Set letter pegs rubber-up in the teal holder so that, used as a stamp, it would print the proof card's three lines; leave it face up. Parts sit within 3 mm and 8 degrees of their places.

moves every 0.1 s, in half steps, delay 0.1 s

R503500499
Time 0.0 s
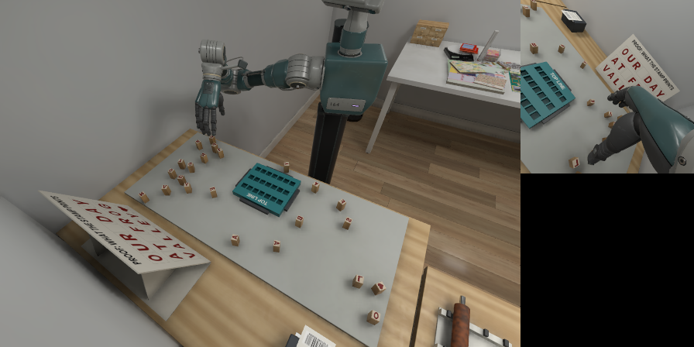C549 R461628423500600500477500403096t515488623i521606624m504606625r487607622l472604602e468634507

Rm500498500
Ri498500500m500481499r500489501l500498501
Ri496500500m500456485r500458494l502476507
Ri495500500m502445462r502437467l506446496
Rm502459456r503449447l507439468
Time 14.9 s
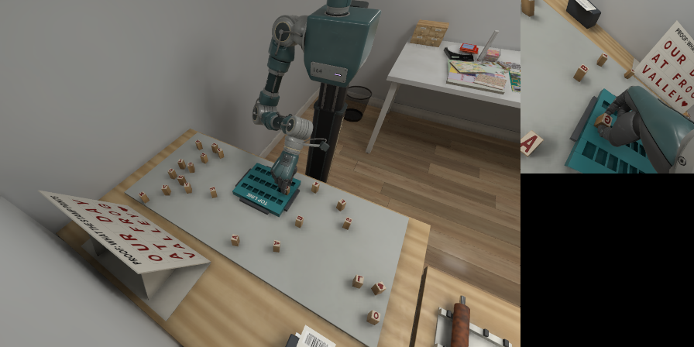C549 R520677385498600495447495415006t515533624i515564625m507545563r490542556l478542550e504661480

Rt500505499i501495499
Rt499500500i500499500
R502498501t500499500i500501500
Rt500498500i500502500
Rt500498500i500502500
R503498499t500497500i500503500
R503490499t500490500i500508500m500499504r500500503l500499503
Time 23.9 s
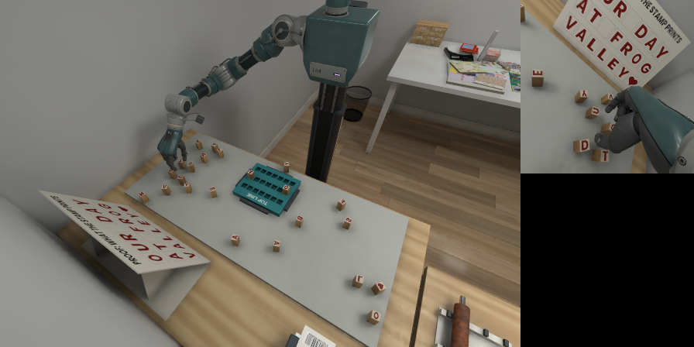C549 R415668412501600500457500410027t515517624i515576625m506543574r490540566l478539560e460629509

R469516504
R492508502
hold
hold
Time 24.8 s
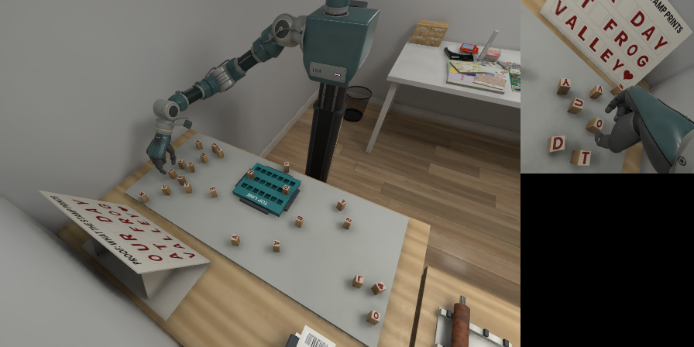C549 R406674413500600500458500409024t515520624i515574625m506543574r490540566l478539560e460629504

R503524499500500500500t500504500i500496500
R502514501t500504500
Rt500504500i500496500
R504500501t499504500
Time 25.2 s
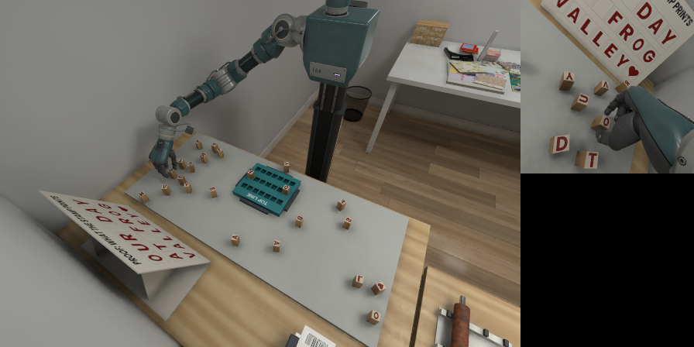C549 R406679413500600500458500409017t515525624i516570625m506543574r490540566l478539560e461631503

Rt499504500i499496500
Rt500504500i499496500
Rt500504500
R502496501t500504500i500496500
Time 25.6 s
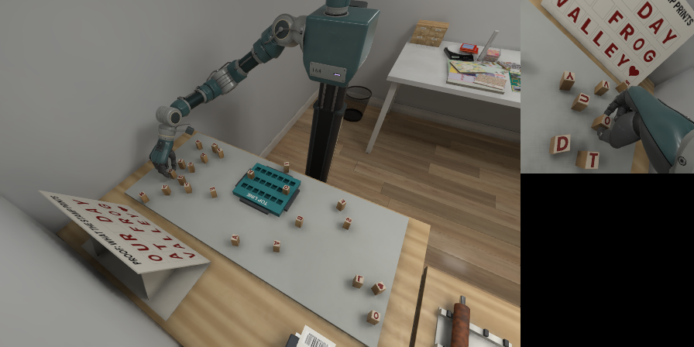C549 R406679413500600500458500409010t515529624i515566625m506543574r490540566l478539560e461631503

R503482502t500505500i500495500
R507466500t500501500i500499500
R519446496t501505498i501495498m500500499r500500499l500500499
R539432492500502500500t501509497i501491497m500500497r500500497l501500497
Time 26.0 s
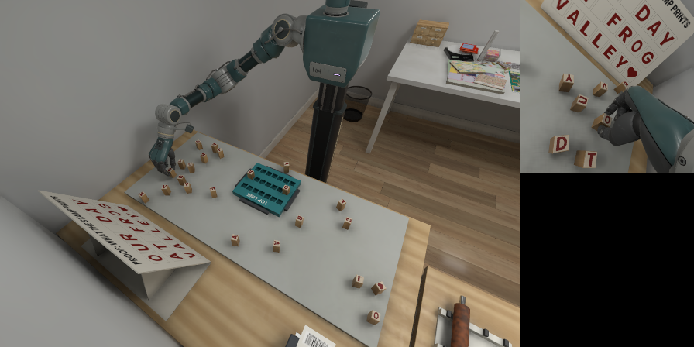C549 R407676413500600500458500409007t515532625i515564626m506543574r490540566l478539560e460630504

R573430483500504500500t501512496i501489497
R606440476500506500500m500500497r500500497l501501497
R635464469501508498500i502490497m500500497r500500497l501500497
R647484465501508498500m500500497l500500498
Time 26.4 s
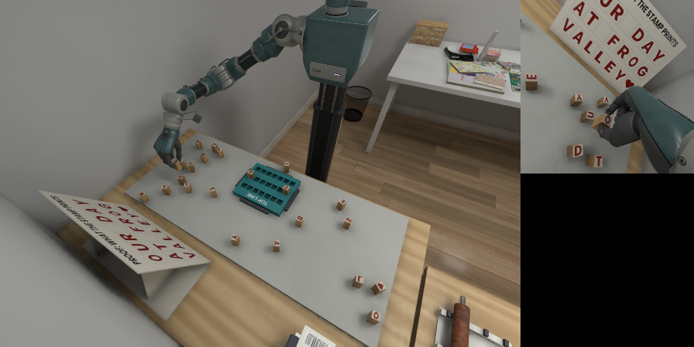C549 R420663410499600500456500410005t515533624i515563625m506544571r490540563l479539557e460628507

R653496464501508498500m500500497r500500497l500500498
R652500465500508500500
R652512465500508500500m500500497r500501497l500501498
R646526467501508498500
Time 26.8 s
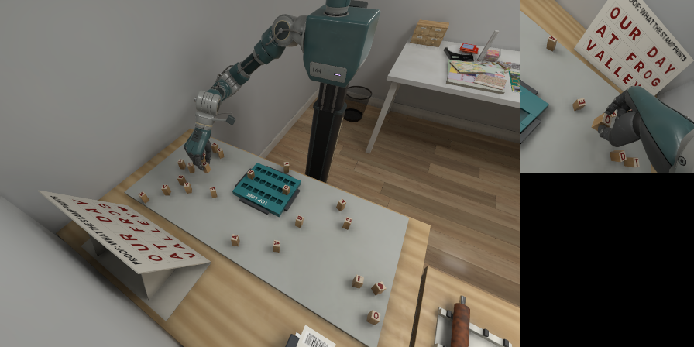C549 R450661402500600500450500413005t515533624i516563625m506544568r490540560l479540554e465636503

R628538469501506498500m500500497r500501498l500501498
R602542476500506500500
R566538486m500501498r499501499l500501499
R538530494
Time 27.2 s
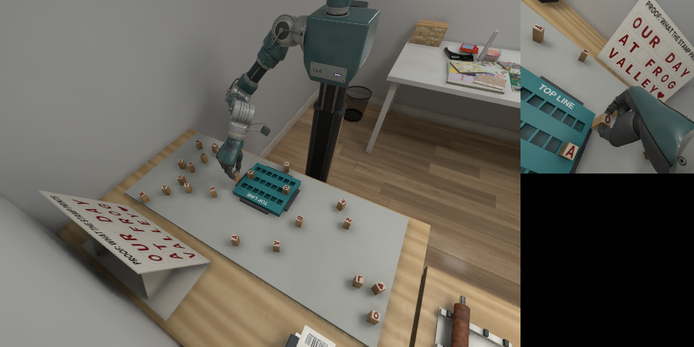C549 R476668395500600500446500416005t515533624i516563625m506544565r490541557l478541552e476647494

R516516498
Rt502511497m500501499r500501499
hold
hold
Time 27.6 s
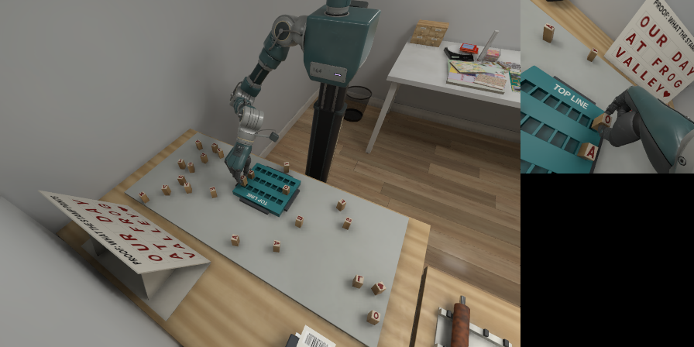C549 R480672395500600500445500416006t515533624i516563625m506545563r490542557l478541551e479649493

R503500502497502501500
R504504505491502503500
R505510508487502506500
R503510507
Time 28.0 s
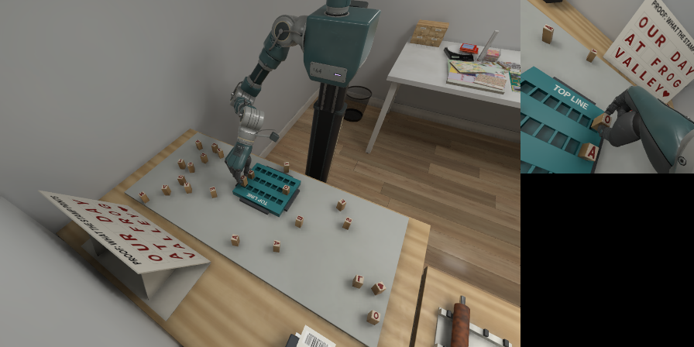C549 R481672395499600497444497417006t516533624i516563625m506546563r490542556l478542551e479650495

R503510502
R503510499
R503512499
R502510501
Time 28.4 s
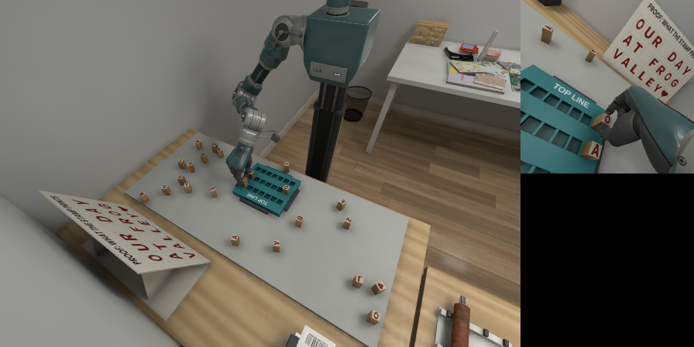C549 R481675395497600494444493417006t516533624i516563625m506546563r490542556l478542551e481650498

R502510501
R502510501
R503508499
R503504499
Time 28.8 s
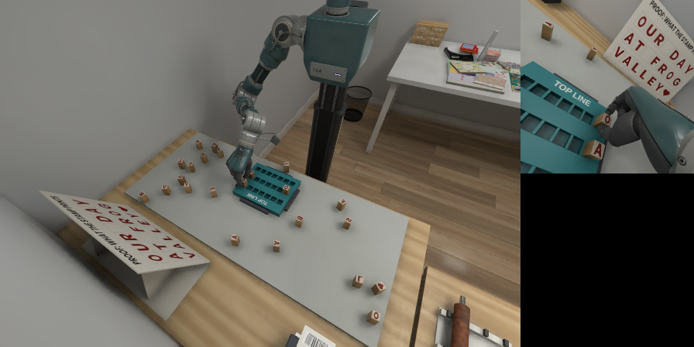C549 R480677395497600494444493417006t516533624i516563625m506546563r490542556l478542551e481651499

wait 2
Rt500506499i500494499
R502500501t500501500i500499500
Rt500499500i500501500
R502500501t500499500i500502500
Rt500498500i500502500
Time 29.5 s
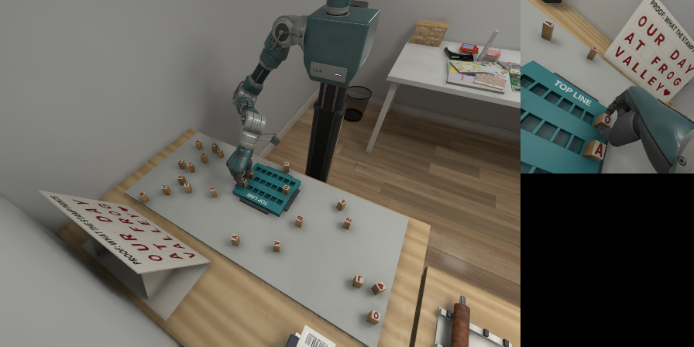C549 R480678395497600494444493417008t515531625i516564625m506546563r490542556l478542551e481651499

R504496501t500498500i500503500
R504488501t500491500i500508500m500500502r500498502l500499502
R503478499t500488500i500511500m500499506r500498506l500499503
R499464502500502500500i500508500
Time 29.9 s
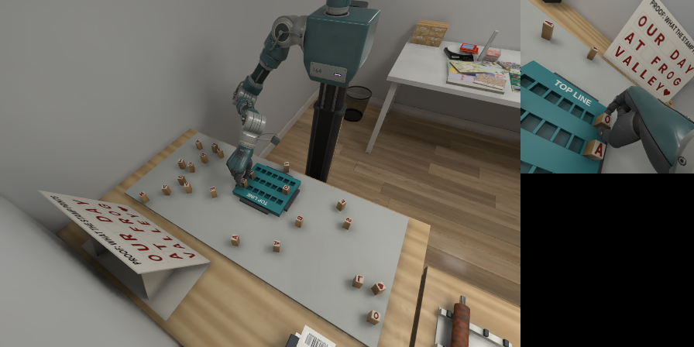C549 R481677395497600494444493417014t515528625i516568625m506545563r490542557l478541552e481651498

R488456507500506500500m500500506l501499505
R467458517500516500500m500500505r500500502
R442466527503526499500t500499500m500499505r500500502l501499504
R413480541504538498500r500500502
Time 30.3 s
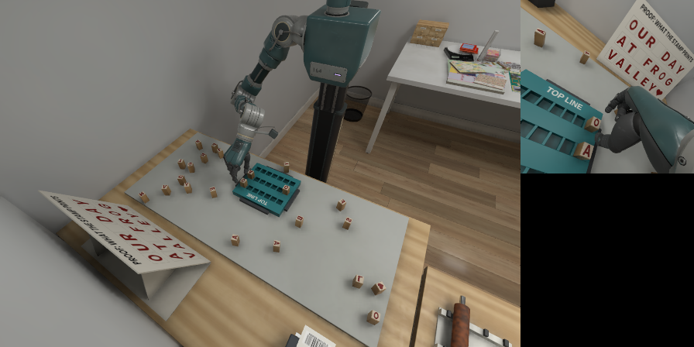C549 R477669397497600494440493420027t515518625i516576625m506545571r490540562l479540557e479650497

R391492550504548498500r500500502e480482523
R377500556504554498500i499500500r500500502l500500501e482482524
R373500558504556498500e485484516
R375502557504556498500e486488510
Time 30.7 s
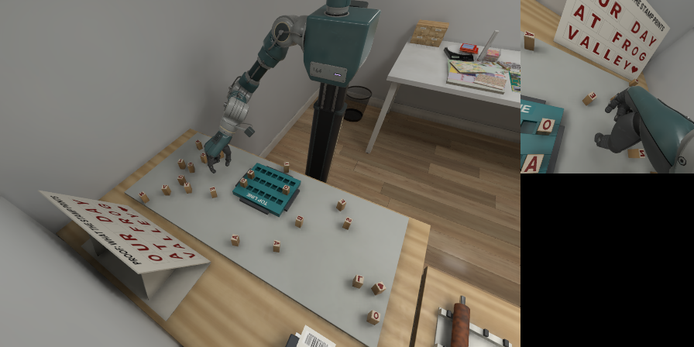C549 R456667407498600497418496443027t515518625i515576625m506544574r490540565l479539559e476646501

R380504555504554498500e486488503
R396510549503546499500e488490500
R417514539503536499500
R450514525500524500500
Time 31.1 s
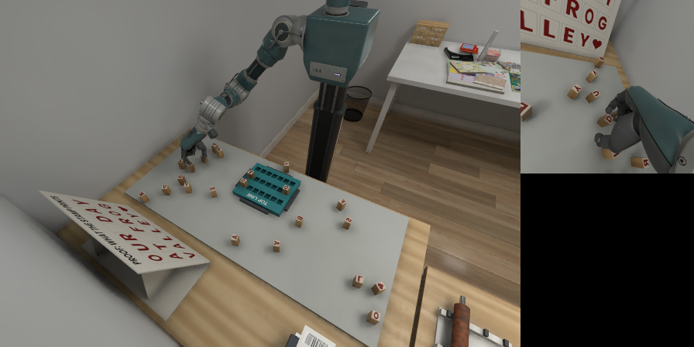C549 R431668418500600499403500477027t515518625i515576625m506544574r490540566l479539560e473644502

R476512511500512500500
R495508504
hold
hold
